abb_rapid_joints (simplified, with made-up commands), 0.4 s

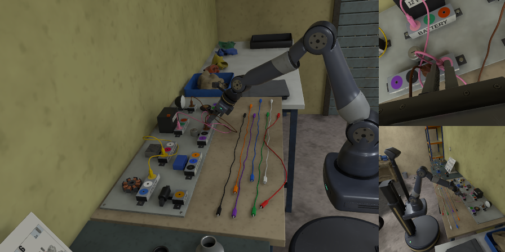R joints 13 33 85 15 23 -19, 648 -116 60, 64 -5 -76, -10 -100 -2, 12. Torso joints 392. Base. Camera 372 1089 684, 26 -85 -46, -96 -24 -11
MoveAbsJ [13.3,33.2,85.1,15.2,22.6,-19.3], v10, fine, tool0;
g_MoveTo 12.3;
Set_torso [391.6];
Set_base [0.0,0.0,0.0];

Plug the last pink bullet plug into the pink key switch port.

MoveAbsJ [14.0,33.7,84.1,15.9,23.3,-20.5], v20, fine, tool0;
g_MoveTo 0.0;
Set_base [-0.1,0.2,0.0];
